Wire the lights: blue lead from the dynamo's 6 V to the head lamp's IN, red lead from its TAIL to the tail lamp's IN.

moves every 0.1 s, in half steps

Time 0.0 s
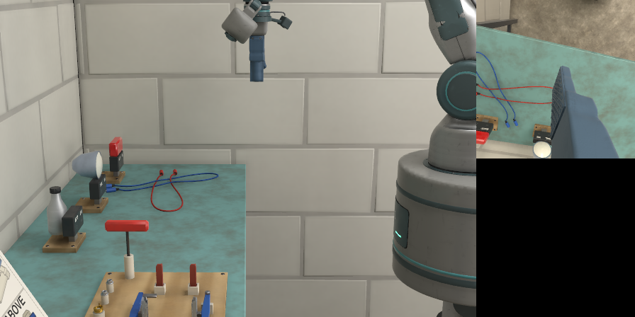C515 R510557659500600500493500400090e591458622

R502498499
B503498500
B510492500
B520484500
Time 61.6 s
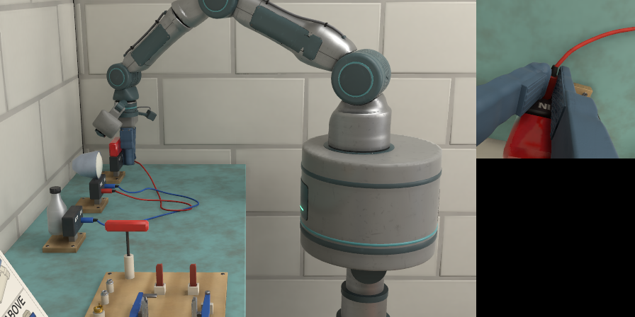C515 R418625716500600500499500400007e491506687

R504496498500500500510
R503494496500500500506
R503482496
R507468497501500502500
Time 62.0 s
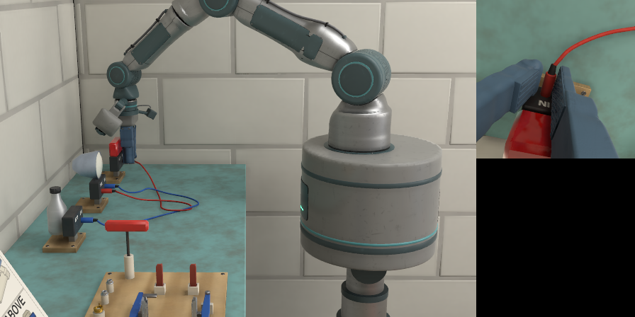C515 R419623716500600500499500400013e492505687

R529452495503500505500
R553444495504500509500
R572438497508500516500
R580442500511500519540
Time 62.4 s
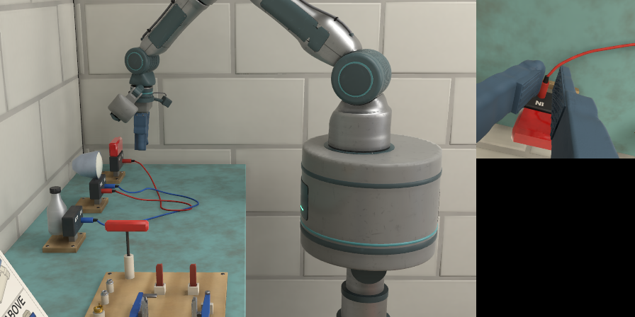C515 R430612716491599505499504400013e501490684

R581442503513500523540
R574444502511500523540
R565450502509500520540
R552458502508500516530
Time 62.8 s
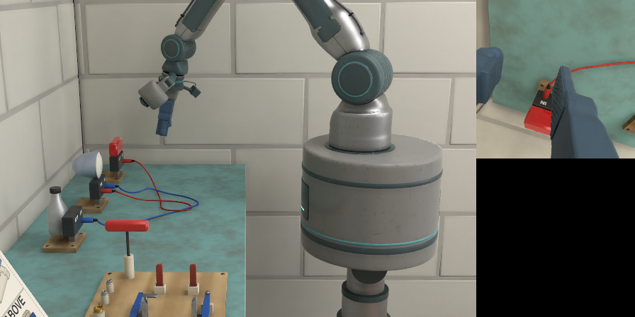C515 R444602717476596512498512401059e518473680

R536470501508500512500
R524480500505500506500
R513490498
R504494500500500500500
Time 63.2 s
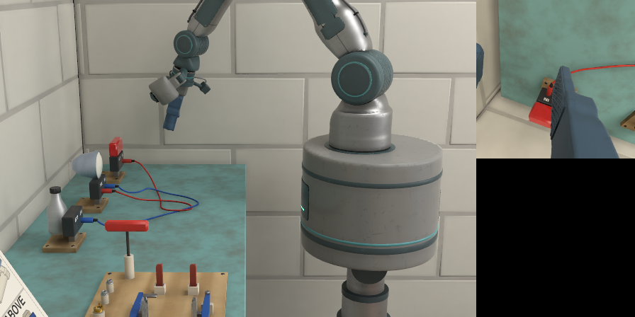C515 R448599717471595515497515401070e525468678

hold
hold
hold
hold
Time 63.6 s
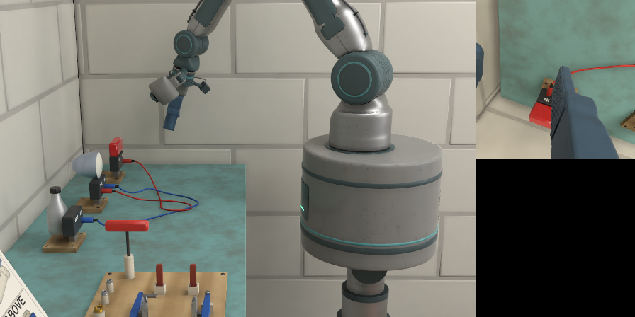C515 R448599717471595515497515401070e525468678

hold
hold
hold
hold
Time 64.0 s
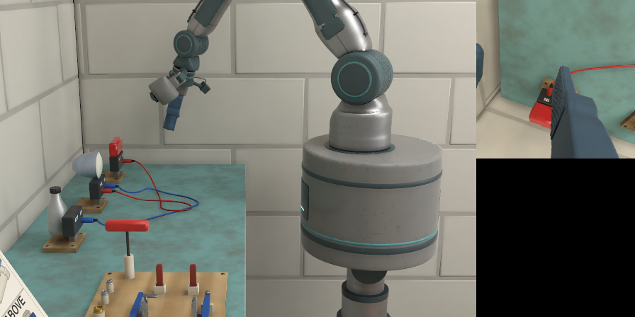C515 R448599717471595515497515401070e525468678

done
